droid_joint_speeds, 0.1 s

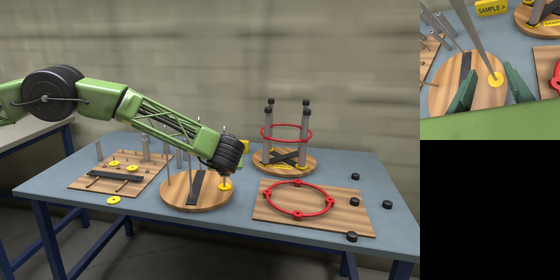R joints 12 74 46 59 70 67, 1188 -32 101, 21 78 -59, 96 -27 0, 55. Torso joints 655. Base. Camera 917 -925 584, 22 90 -37, 97 -25 -2

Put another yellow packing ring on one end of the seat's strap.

[0.03, -0.22, -0.05, -0.13, 0.27, 0.14, 0.43, 0.000, 0.000, 0.000, 0.00]
